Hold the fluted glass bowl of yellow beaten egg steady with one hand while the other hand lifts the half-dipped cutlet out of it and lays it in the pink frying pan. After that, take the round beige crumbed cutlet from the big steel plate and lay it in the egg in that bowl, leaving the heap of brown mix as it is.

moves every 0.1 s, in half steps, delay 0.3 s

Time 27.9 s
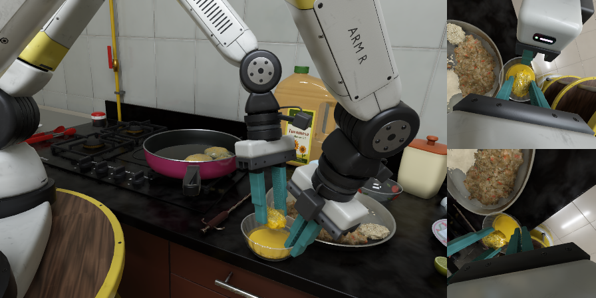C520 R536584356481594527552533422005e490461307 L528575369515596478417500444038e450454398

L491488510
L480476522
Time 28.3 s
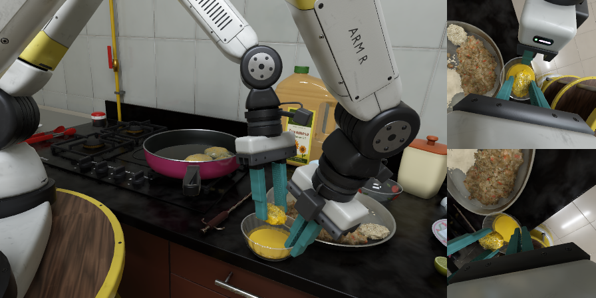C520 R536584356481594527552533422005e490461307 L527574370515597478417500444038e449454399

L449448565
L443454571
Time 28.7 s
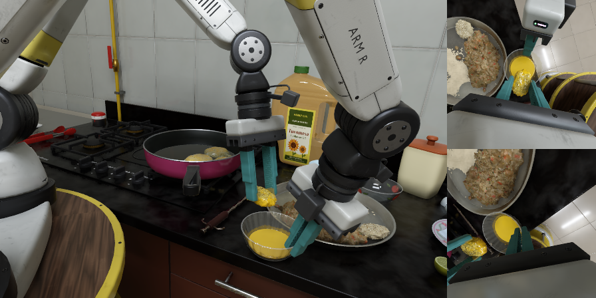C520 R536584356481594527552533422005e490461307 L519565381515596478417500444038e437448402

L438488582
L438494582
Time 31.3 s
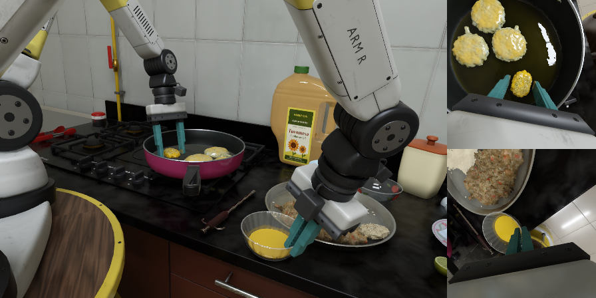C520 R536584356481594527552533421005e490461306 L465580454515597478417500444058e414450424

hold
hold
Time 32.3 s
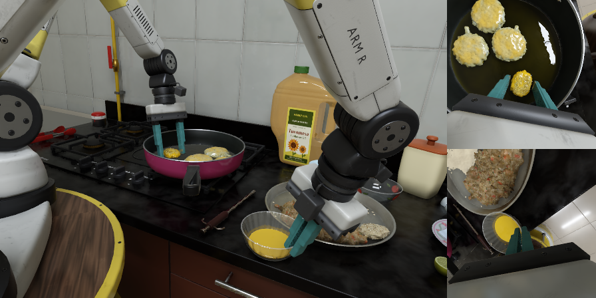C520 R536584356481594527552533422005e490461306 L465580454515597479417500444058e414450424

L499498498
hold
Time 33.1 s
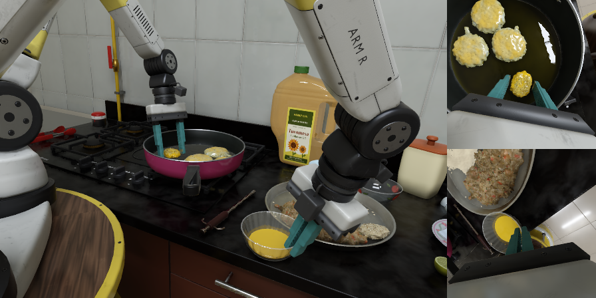C520 R536584356481594528552533422013e490462306 L465580454515597479417500444058e414450424

L497494499
L494480502
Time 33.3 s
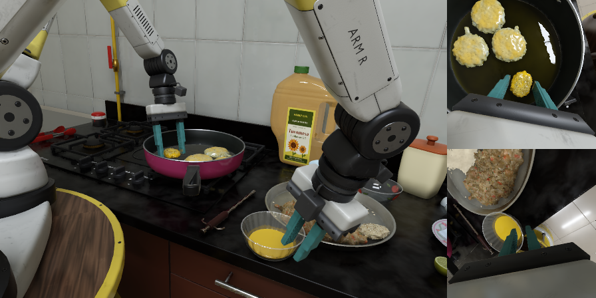C520 R536584356481594527552533422024e490462306 L465580454515597479417500444058e414450424

R499498498 L492462507
L487438511
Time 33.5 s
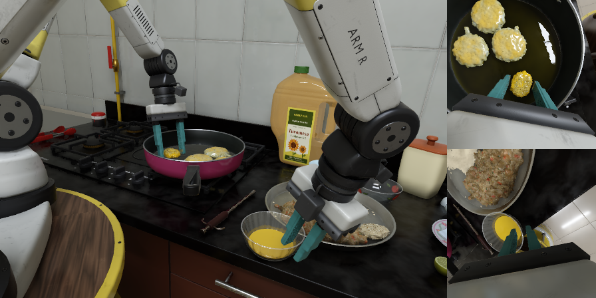C520 R536584356481594527552533421024e490461307 L465580454515597478417500444058e414450423

R499492498 L481422513
R502476493 L476412511
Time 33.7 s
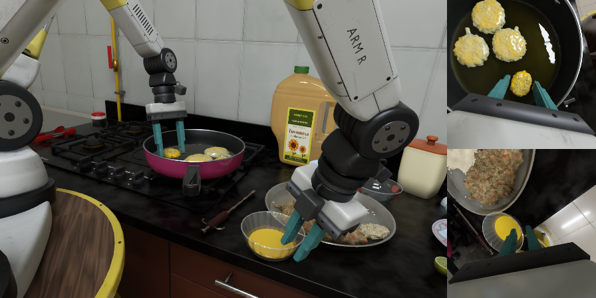C520 R536584356481594527552533421024e490461307 L465577454515597478417500444058e412449422

R509462490499502498504 L474408509
R524454496498508494500 L472414506
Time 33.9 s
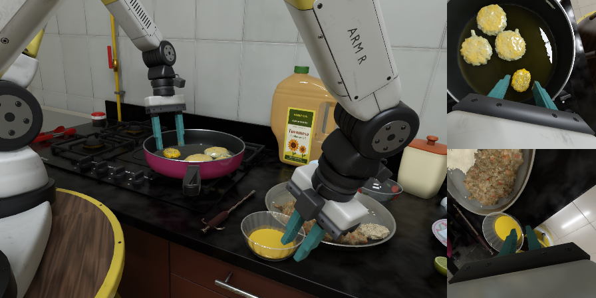C520 R536584356481594527552533421024e490461306 L464570456515597479417501444058e409446417

R535454509495518491512 L473426503
R543468521493526487500 L480446503
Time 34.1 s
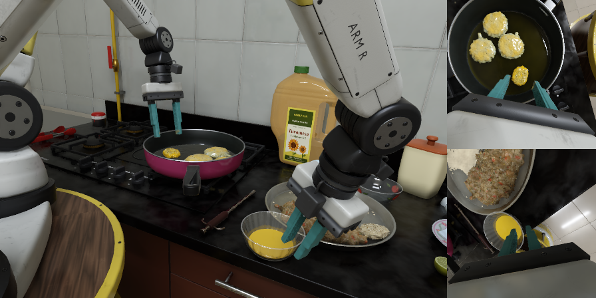C520 R537580355482595527552533421024e488460306 L460557458515597479417501444058e406443412

R549484529490530484507 L485466501
R553490534490532482500
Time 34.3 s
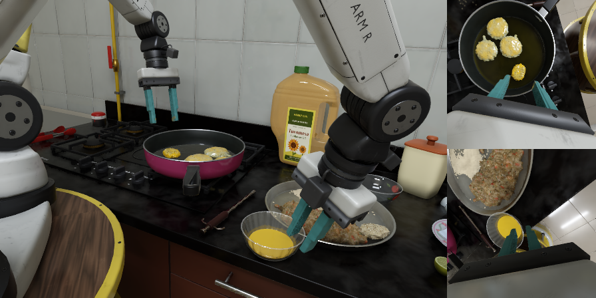C520 R540576355485595527550531419026e486458307 L458551458515597479417501444058e403442408

R551490537491532482508 L497496499
R551488535491532482500 L497498499
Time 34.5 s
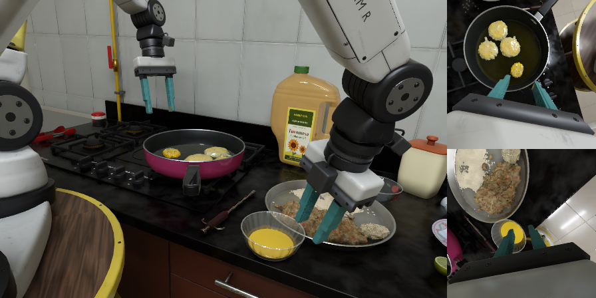C520 R547573359495597524540524412043e484457311 L456545458515597479417501444058e402441406

R550490533491534482508
R550492533491534482500
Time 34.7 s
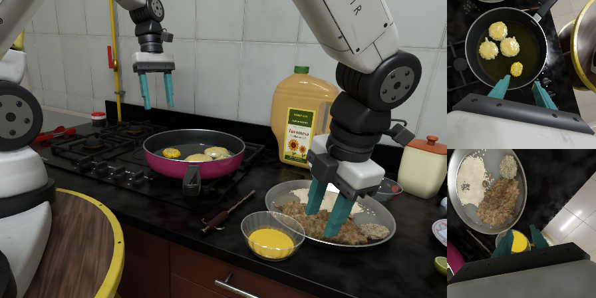C520 R551572362501598522533520408051e483457316 L456545458515597479417501444058e402441406

R549494531490532482507
R549498531490532482500
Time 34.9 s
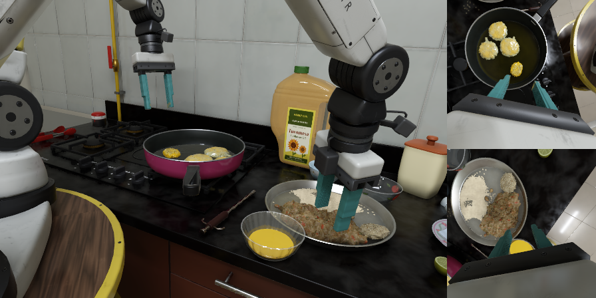C520 R557571366510598518522515404059e482458322 L456545459515597479417501444058e402441406

R551502531491534482500
R551506529491534482500
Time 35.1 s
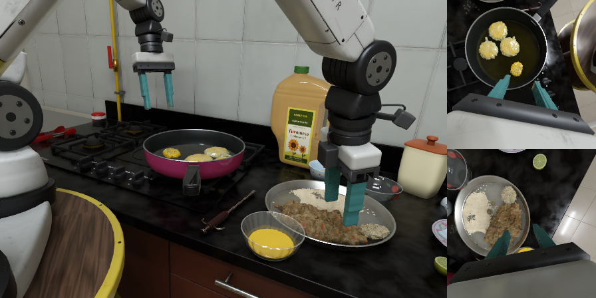C520 R562571370518598513510511401066e482459329 L456545459515597479417501444058e402441406

R548508527490532482500
R547512524490530482500
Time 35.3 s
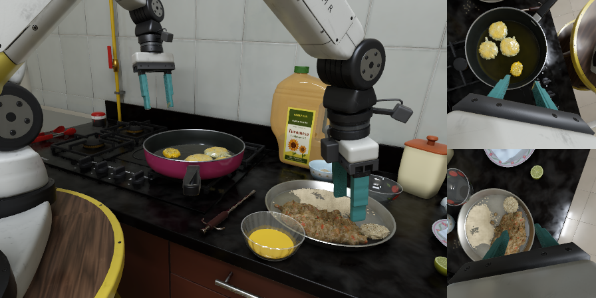C520 R568571374525597506499507400066e481463337 L456545459515597479417500444058e402441406

R543512521492528484500
R533510516493524487500
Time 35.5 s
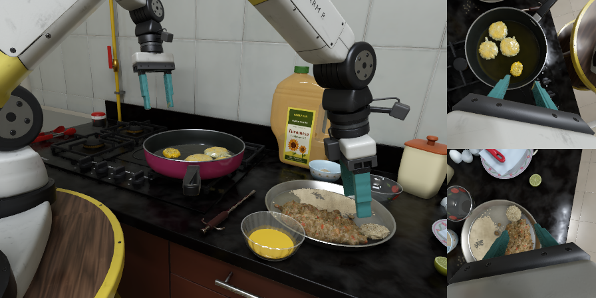C520 R575572378533594497484503401066e481467346 L456545459515597479417501444058e402441406

R521508512497516491500 L499498496
R510504503498508494500
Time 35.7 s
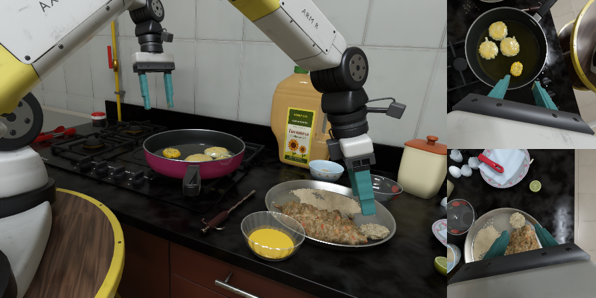C520 R579573380537593492476501403066e481473354 L456545459515597479417501444058e402441406

hold
hold
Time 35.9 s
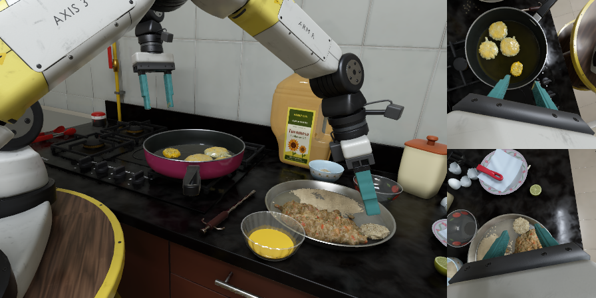C520 R582574382539591486468500405066e481477358 L456545459515597479417500444058e402441406

hold
hold
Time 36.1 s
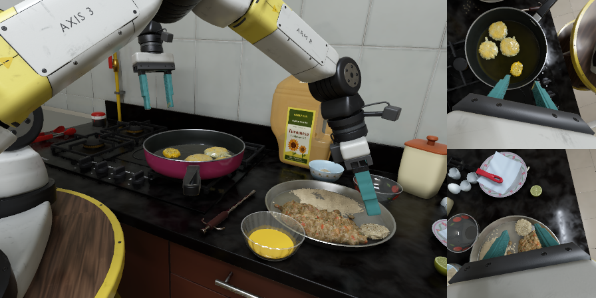C520 R583575382540590485465500406066e481478359 L456545459515597479417500444058e402441406

hold
R499498496
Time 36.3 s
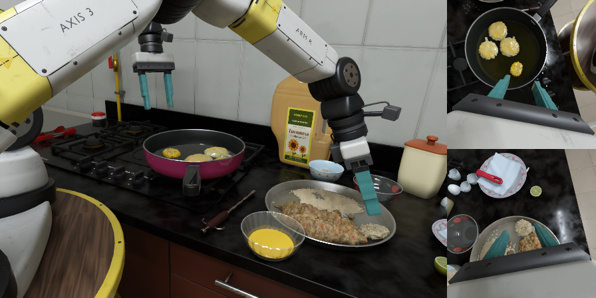C520 R583575382541590485466500406066e481478359 L456545459515597479417500444058e402441406

hold
hold
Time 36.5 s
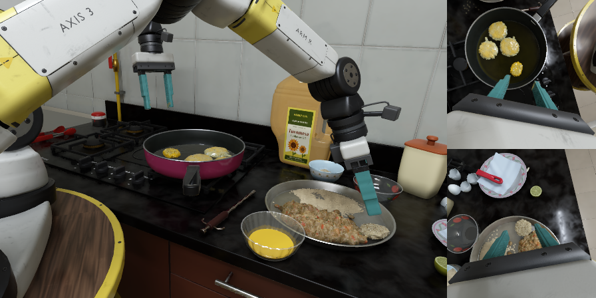C520 R583575382541590485466500406066e481478359 L456545459515597478417500444058e402441406

hold
hold
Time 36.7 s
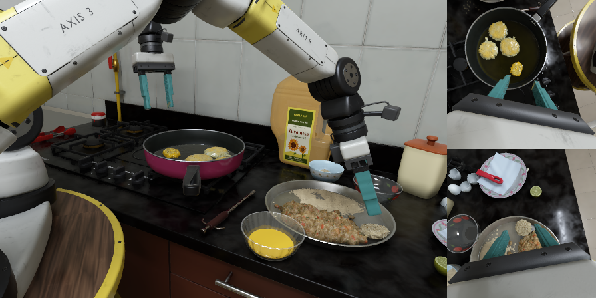C520 R583575382541590485466500406066e481478359 L456545459515597478417500444058e402441406

R499498496
hold
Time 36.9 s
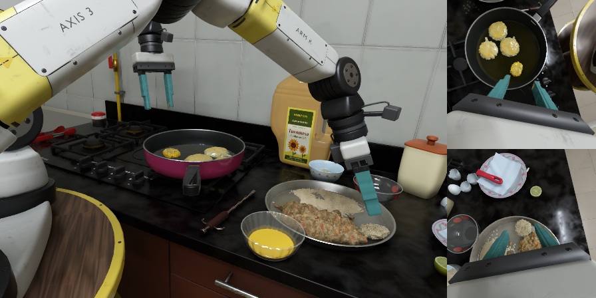C520 R583575382541590485466500406066e481478359 L456545459515597478417500444058e402441406

hold
hold
